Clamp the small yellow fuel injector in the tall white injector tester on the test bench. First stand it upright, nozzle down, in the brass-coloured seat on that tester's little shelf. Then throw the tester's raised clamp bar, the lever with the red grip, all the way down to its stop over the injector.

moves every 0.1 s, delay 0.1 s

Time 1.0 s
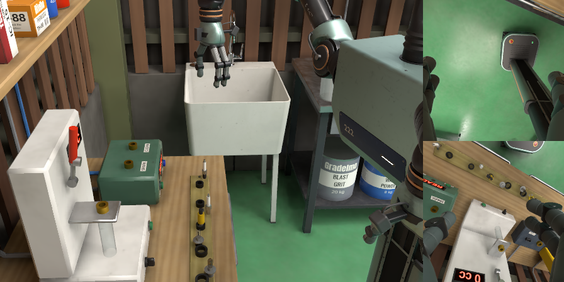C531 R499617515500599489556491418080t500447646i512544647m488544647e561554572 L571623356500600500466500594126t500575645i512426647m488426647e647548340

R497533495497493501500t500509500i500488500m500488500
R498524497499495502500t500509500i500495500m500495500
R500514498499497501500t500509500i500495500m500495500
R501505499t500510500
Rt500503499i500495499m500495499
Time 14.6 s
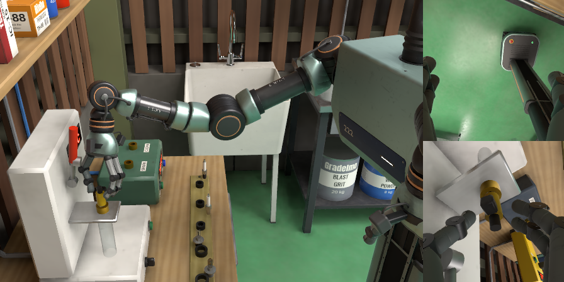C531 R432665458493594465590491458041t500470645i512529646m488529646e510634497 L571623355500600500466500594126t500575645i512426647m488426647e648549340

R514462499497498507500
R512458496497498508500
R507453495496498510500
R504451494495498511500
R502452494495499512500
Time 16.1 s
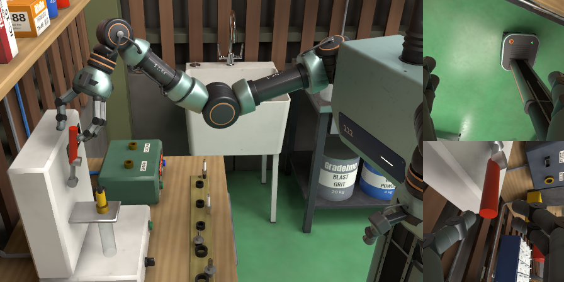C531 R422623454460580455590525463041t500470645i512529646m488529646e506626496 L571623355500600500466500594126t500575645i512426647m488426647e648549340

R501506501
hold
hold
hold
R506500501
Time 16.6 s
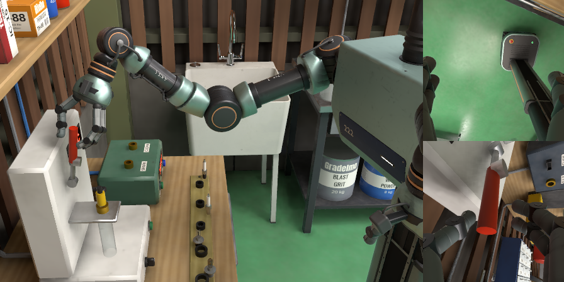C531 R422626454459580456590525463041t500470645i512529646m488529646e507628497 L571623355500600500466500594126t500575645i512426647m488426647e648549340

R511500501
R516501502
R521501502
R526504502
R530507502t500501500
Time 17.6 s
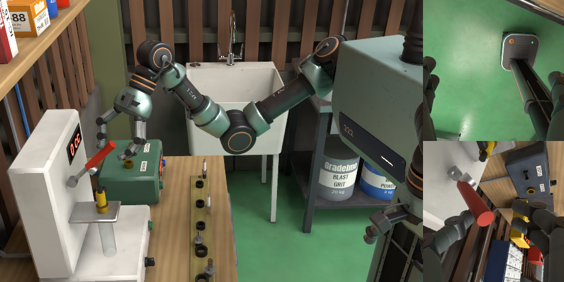C531 R446636455459580456589526463043t500469646i512529646m488529646e517647500 L571623355500600500466500594126t500575645i512426647m488426647e648549340

R522529501
R517528501
R512526501t500502499
R509523502
R506518502
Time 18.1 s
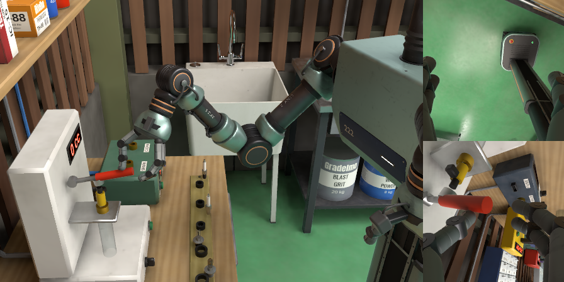C531 R455651456459580456589525463041t500470646i512529646m488529646e529660503 L571623355500600500466500594126t500575645i512426647m488426647e648549340

R503513502
R502510501t500501500
R501507501
R501508501
Rt500501500
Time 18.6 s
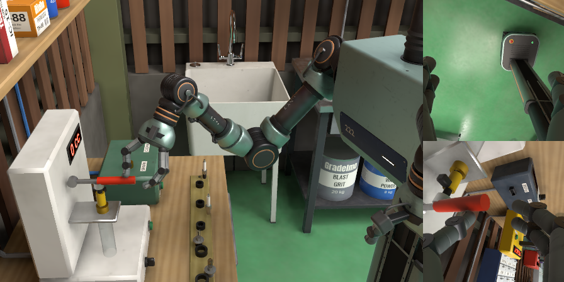C531 R456655456458579455589527463042t500470645i512529646m488529646e533664504 L572623355500600500466500594126t500575645i512426647m488426647e647549340

hold
Rt500503500
Rt500503501
R499506502
R499499502t500503501
R499491502
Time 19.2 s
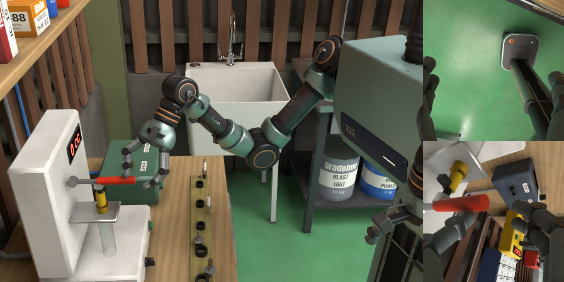C531 R456655456457579455589527463043t500469645i512529646m488529646e534664504 L572623355500600500466500594126t500575645i512426647m488426647e647548340

R500480505500500498500
R503471510t500500499
R508471519t500498499
R511475527
R510482528
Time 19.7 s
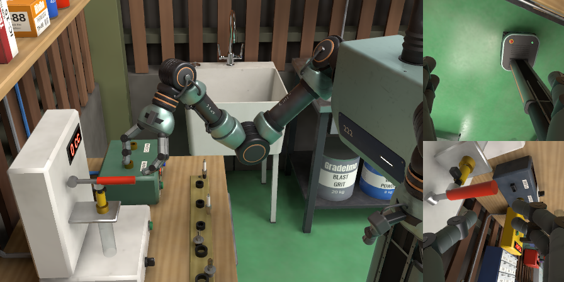C531 R457645459459580456589525463040t500471645i512529646m488529646e527659507 L571623355500600500466500594126t500575645i512426647m488426647e648549340

R507487524
R504492518
R503494512
R503496506
hold
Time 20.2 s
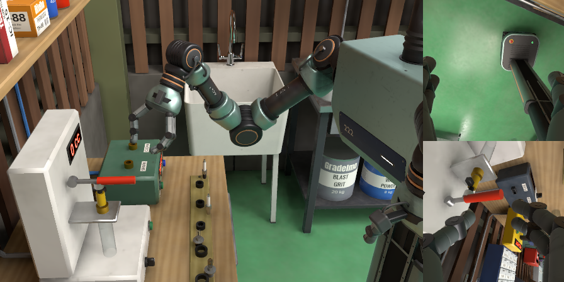C531 R460639471459580456590525463042t500470645i512529646m488529646e525655523 L571623356500600500466500594126t500575645i512426647m488426647e648549340

hold
hold
hold
hold
hold
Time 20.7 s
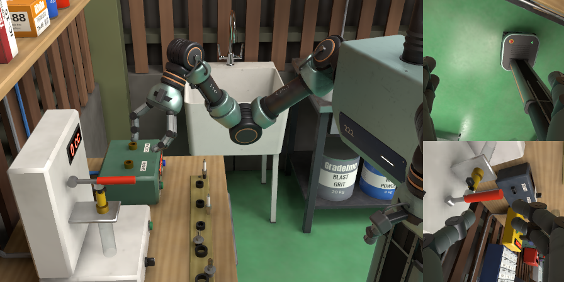C531 R460639471459580456590525463042t500470645i512529646m488529646e525655524 L571623355500600500466500594126t500575645i512426647m488426647e648549340

hold
hold
hold
hold
hold
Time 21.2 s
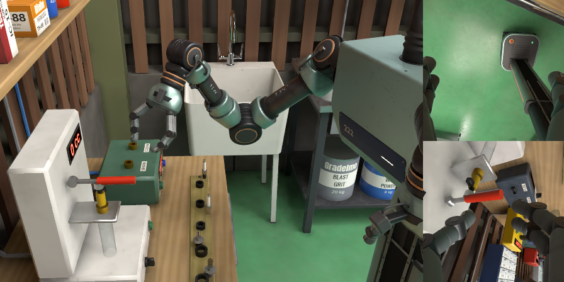C531 R460639471459580456590525463042t500470645i512529646m488529646e525655524 L571623355500600500466500594126t500575645i512426647m488426647e647549340

done
